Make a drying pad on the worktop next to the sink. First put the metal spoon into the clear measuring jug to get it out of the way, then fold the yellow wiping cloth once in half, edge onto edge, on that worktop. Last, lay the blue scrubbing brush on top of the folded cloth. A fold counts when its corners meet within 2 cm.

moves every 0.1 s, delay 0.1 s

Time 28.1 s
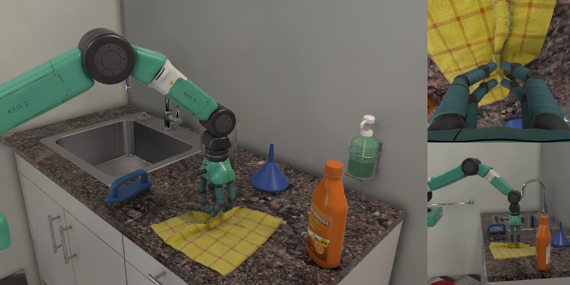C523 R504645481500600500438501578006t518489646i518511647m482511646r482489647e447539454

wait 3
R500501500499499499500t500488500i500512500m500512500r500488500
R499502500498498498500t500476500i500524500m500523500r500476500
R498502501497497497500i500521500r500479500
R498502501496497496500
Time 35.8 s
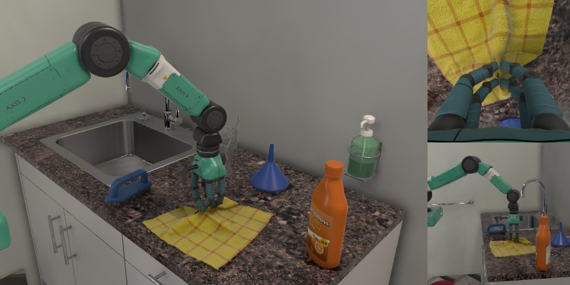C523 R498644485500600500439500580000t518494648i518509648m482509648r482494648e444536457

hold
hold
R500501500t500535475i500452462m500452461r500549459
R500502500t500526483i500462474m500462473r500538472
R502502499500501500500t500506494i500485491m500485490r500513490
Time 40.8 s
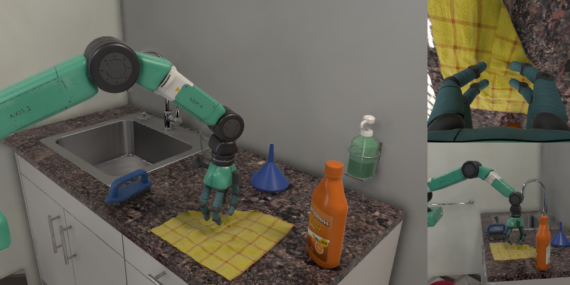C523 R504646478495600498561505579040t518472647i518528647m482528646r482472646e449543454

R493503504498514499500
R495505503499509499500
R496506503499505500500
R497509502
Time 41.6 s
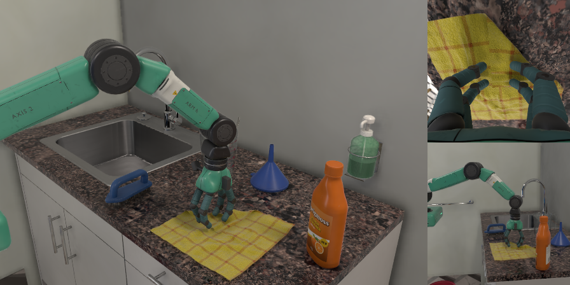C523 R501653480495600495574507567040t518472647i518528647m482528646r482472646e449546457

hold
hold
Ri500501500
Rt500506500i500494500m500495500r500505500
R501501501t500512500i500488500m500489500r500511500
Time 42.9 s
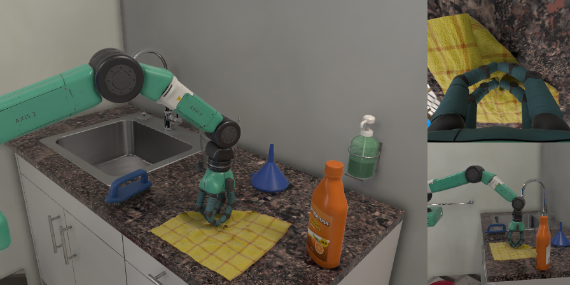C523 R502654482492599493574510567002t518489645i518507644m482510644r482491644e450551458

R502500501498500501500t500495502m500508503r500492503
R501500500499500501500m500503501r500498501
hold
Ri500502500r500501499
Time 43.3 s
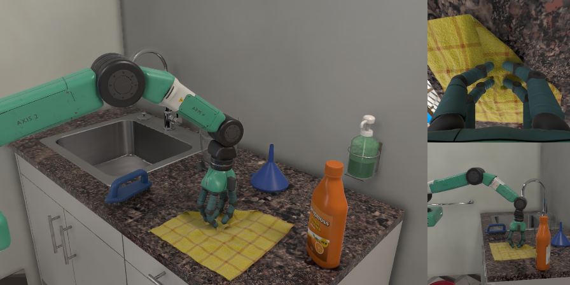C523 R503654482491599492574512567014t518485647i518514647m482515647r482484647e451552459

hold
Rt500505500i500496500m500496500r500506500
R501501501499500501500m500495500r500505500
R502501502499500502500t500505500i500495500m500495500r500505500
R503501503498500502500t500505500i500495500m500495500r500506500
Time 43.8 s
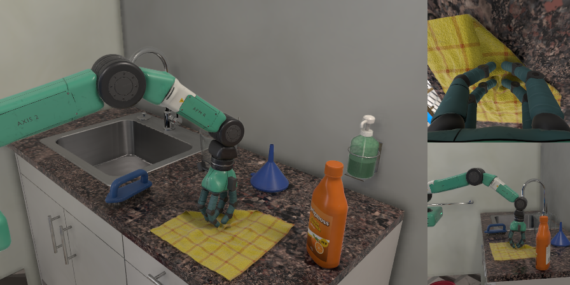C523 R503654483490599491573514567005t518489647i518511646m482511646r482489647e451554459

R503500502t500505500i500496500m500495500r500505500
R502500502499500501500t500505500i500495500m500495500r500505500
R502500502t500505500i500495500m500495500r500506500
Rt500506500i500495500m500494500r500507499
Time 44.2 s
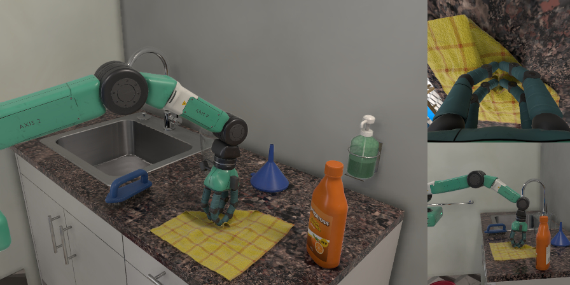C523 R504654483488599489573516566000t518494648i518507647m482508647r482491648e452558460

R500500500t500506499i500494499m500493499r500506498
R500496500501501499500t500507497i500492497m500492497r500510496
R499492499502502497500t500517490i500476487m500476487r500527486
R498487497503503496500t500528482i500461473m500462473r500541472
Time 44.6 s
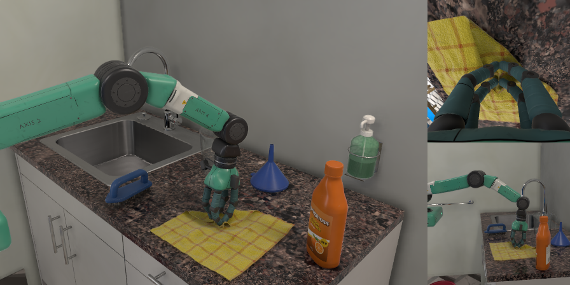C523 R504652484490599491574514565000t518496648i518507648m482507648r482491649e451554459

R496485496504504495500t500534475i500453461m500453460r500550459
R495484494505505495500i500453461r500550458
R494484492505505495500
R494487493504504496500i500453461
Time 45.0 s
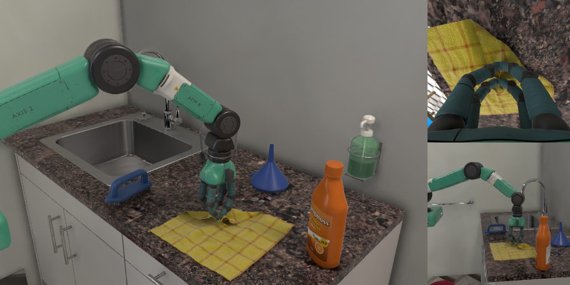C523 R503646481497600498579504561000t518498647i518507648m482507648r482492649e448541456

R496491495502503497500
R498496498
hold
R500500500
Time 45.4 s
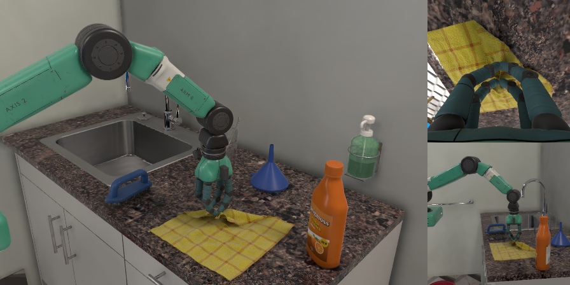C523 R501643480500600499581501559000t518498647i518507648m482507648r482492649e446537454

hold
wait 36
R498499497501503500500
R495497494501507500500
R493495490500511500500
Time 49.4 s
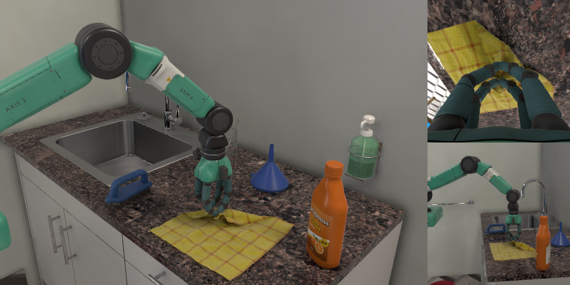C523 R501643479500600500583500555000t518498647i518507648m482507648r482492648e445535453

R490494487500515500500
R488493485500518500500
R486492484500519500500
R486493485500519500500
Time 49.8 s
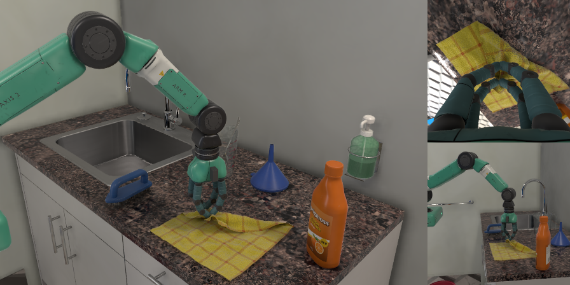C523 R496640473500600500594500534000t518498647i518507648m482507648r482492648e443529450

R486493487500520500500r500549459
R486494490500520500500
R486495493499520500500
R487496497499520500500
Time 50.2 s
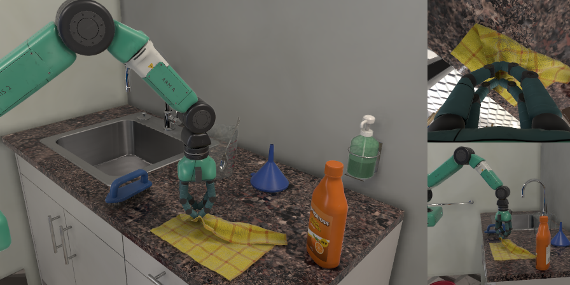C523 R490637469500600500600500505000t518498647i518507648m482506648r482493648e439522447

R488497500500520500500
R489498503500519500500m500456463r500546461
R490498505500519500500
R490499508500519501500
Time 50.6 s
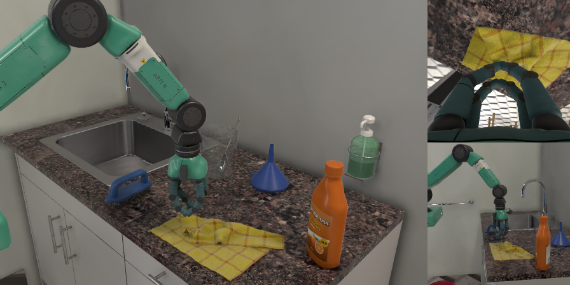C523 R485636469500600500597500476000t518498647i518507648m482504646r482495647e436519448

R490501511500520501500t500497500i500498499m500501500r500500499
R490502514500520500500i500499499m500502500
R490502516500520500500r500500499
R491502517500518500500t500509494i500485492m500486492r500515492
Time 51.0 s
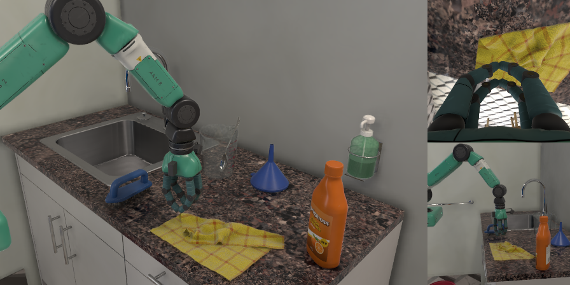C523 R481637475500600500586500449000t518494647i518507648m482507647r482493647e434519451

R493502516500516500500t500506497i500490496m500491496r500509496
R495502512500512500500t500503499i500494498m500495498r500505498
R496501508500508500500t500502499i500495498r500505498
R498500504501504500500t500503498
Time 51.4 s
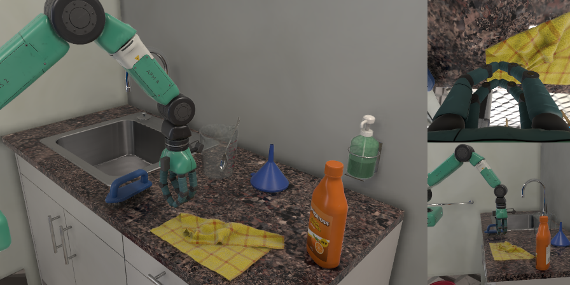C523 R478637480500600500575500434000t518494647i518506647m482506646r482494647e433520455

R499500501
R500500499500500500500t500503498m500496498r500505497
R500500500
hold
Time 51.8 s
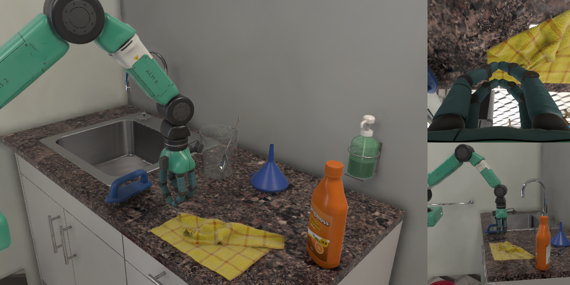C523 R478637481500600500575500433000t518494646i518506647m482506646r482494647e433520455

Rt500503499i500496498m500496498r500504498
R501500499500497500500t500497499i500502499m500502499r500498499
R501501498500494500500t500486500i500514500m500514500r500487500
R502501497500489500500t500480501i500521501m500521501r500480501
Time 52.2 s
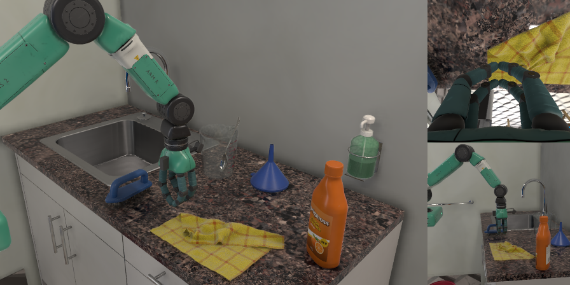C523 R478638480500600500577500437005t518489646i518509646m482509646r482490646e433520455

R503501497500485500500t500484501i500518501r500482501
R504501497500482500500i500510500r500490500
R504501496500481500500t500498500m500503500
R504501495500481500500
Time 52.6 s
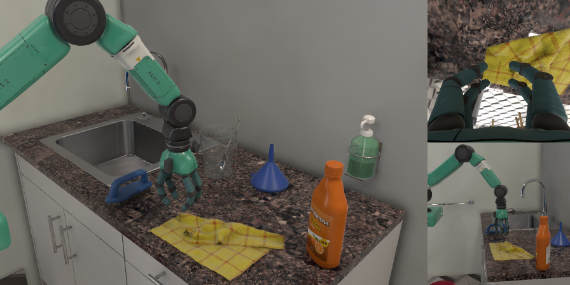C523 R480638479500600500590500457038t518473647i518527647m482527647r482473647e434520454

R504501495500481500500t500501500i500499500r500501500
R505501496500481500500i500499500m500499500r500501500
R505501496500481500500
R504501496500481500500t500501500
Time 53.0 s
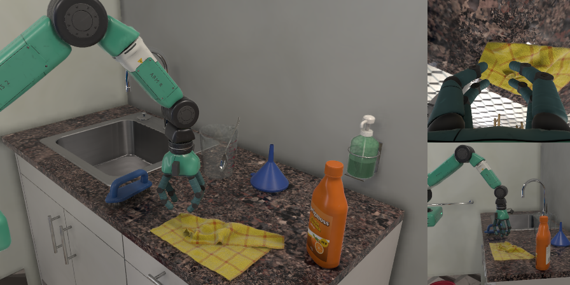C523 R482638477500600500599500484036t518474647i518526647m482526647r482474647e436521453

R504501496500480500500t500501500i500499500m500499500r500501500
R504501496500480500500
R504502496500480500500
R504502496500481500500
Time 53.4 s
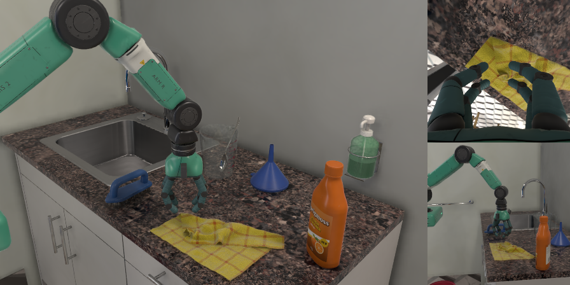C523 R483639475500600500599500513035t518475647i518525647m482525647r482475647e437522452

R504501496500481500500
R504501496500481500500
R504501496500481500500
R504501496500481500500
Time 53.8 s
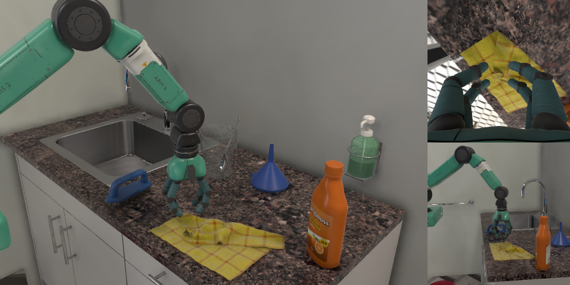C523 R485640474500600500592500540035t518475647i518525647m482525647r482475647e438522451

R504501496500480500500
R504501496500480500500
R504501495500481500500
R504501495500481500500
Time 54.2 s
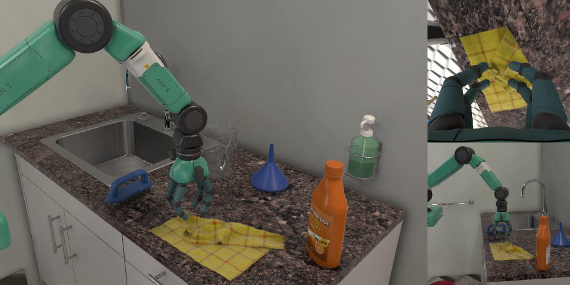C523 R487640472500600500576500565035t518475647i518525647m482525647r482475647e439523450

R504501496500481500500
R504501496500481500500
R503502496500480500500
R503502496500480500500
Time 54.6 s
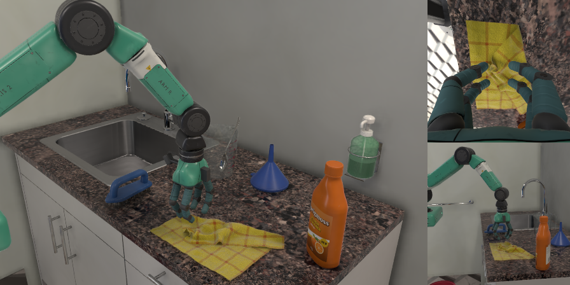C523 R488640470500600500555500584035t518475647i518525647m482525647r482475647e440524449

R504501496500481500500
R505501496500481500500
R504501496500481500500
R504501496500482500500
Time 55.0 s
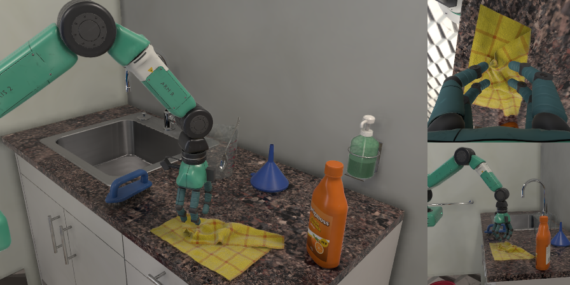C523 R490641468500600500529500596035t518475647i518525647m482525647r482475647e441525448

R503501496500484500500
R502501497500488500500
R502501499500492500500
R501500500
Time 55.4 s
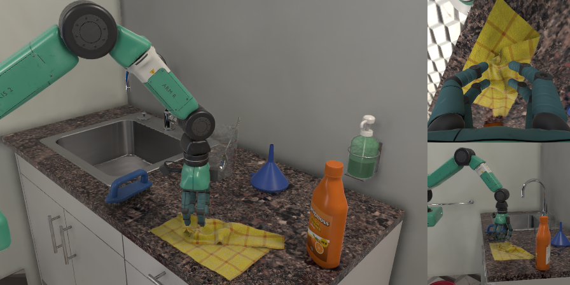C523 R491641467500600500511500599035t518475647i518525647m482525647r482475647e442525447

hold
hold
R501505500498497499500
R502511501496495500500
R502516502495493500500
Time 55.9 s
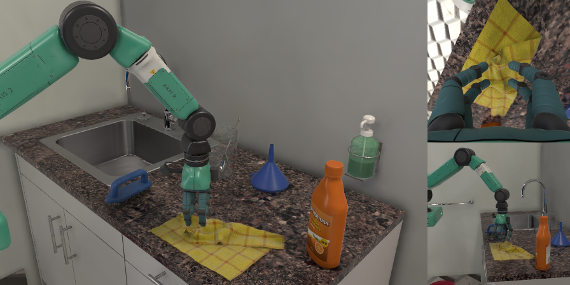C523 R491643467500600498508502600035t518475647i518525647m482525647r482475647e442527448

R503518502495493500500
R502517501497495500500
R501515501
R500513500
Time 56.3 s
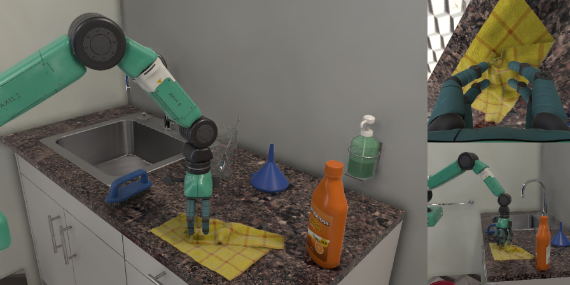C523 R492650467500600493500507600035t518475647i518525647m482525647r482475647e445533451

R500512500
R500507500
hold
hold
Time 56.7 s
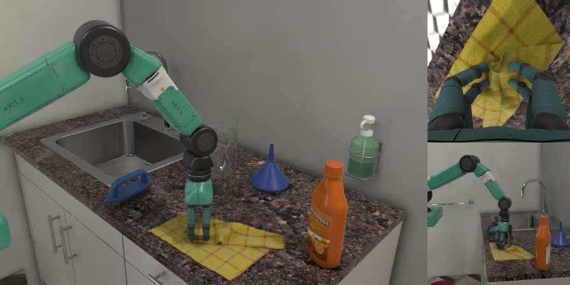C523 R492654467500600493500507600034t518475647i518525647m482525647r482475647e446535452

R500500501t500505500i500495500m500495500r500505500
R500500503499500500500
R500501504t500505500i500495500m500495500r500505500
R500501504499500500500t500505500i500495500m500495500r500505500
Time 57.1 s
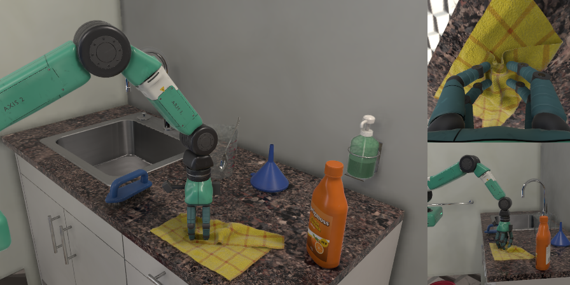C523 R492654468500600492499508600025t518480647i518520647m482521647r482479647e446535452

R500500503498500500500t500505500i500495500m500495500r500505500
R500500503497500500500t500505500i500495500m500495500r500505500
R500500503t500505500i500495500m500495500r500505500
R500500504498500500500t500505500i500495500m500495500r500505500
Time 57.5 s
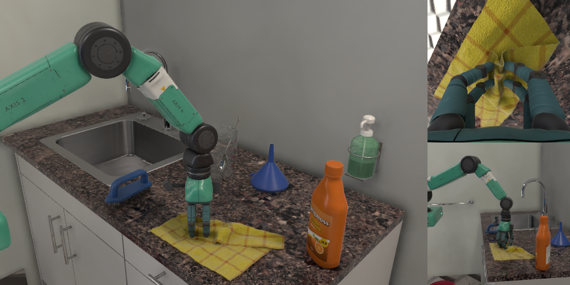C523 R492654470500599489499511599013t518486647i518514647m482515647r482485647e445536454

R500500504497500500500t500505500i500495500m500495500r500505500
R500500504497500500500t500505500i500495500m500495500r500505500
R500501504498500500500t500505500i500495500m500495500r500505500
R500500503498500500500t500505500i500495500m500495500r500505500
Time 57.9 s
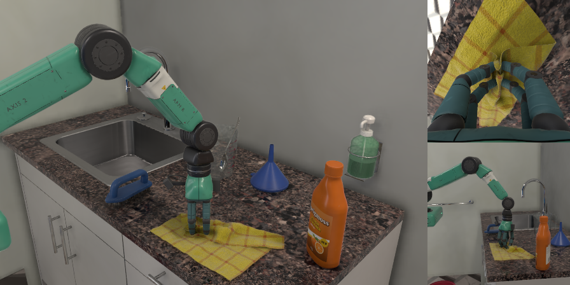C523 R492654471500599485499515599001t518492647i518509647m482509647r482491647e445538457

Rt500506500i500494500m500495500r500505500
R500500501t500507499i500493499m500494499r500506499
Rt500503499i500497499m500493499r500507499
Rt500505498i500495498m500494499r500506499
Rt500518491i500477488m500478488r500522488
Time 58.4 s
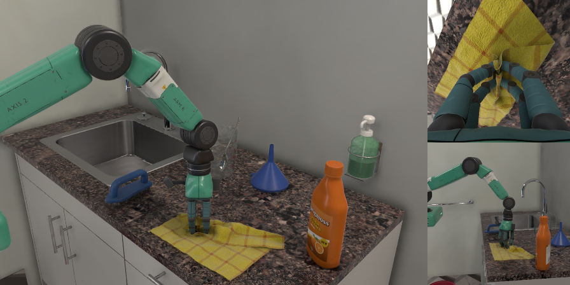C523 R492653472500599484499516599000t518493648i518509648m482507648r482492648e445538457

Rt500529482i500461474m500463474r500538474
R500500500t500537474i500451460m500453460r500547460
R499497499503501500500
R498492498506502500500
R496486495510502500500
R494483492512504500500
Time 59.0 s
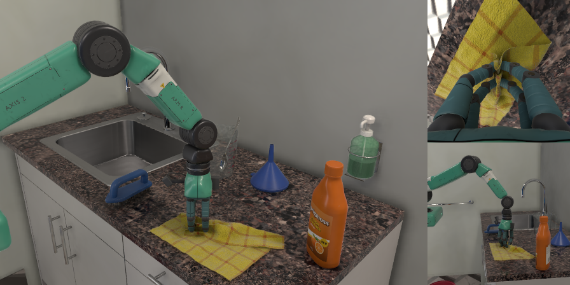C523 R491650471500600492501508600000t518494648i518509648m482507648r482492648e444533453

R490482488508509500500
R486482487503514500500
R483486490501517500500
R482492493500519500500
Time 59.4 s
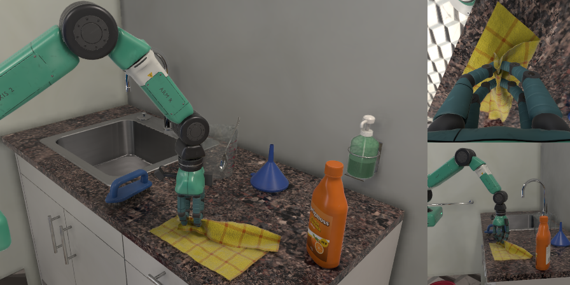C523 R486643467500600500519500598000t518494648i518509648m482507648r482493648e440524448

R485498498500519501500
R489503505500519500500
R491507509500519500500
R491508511500518500500
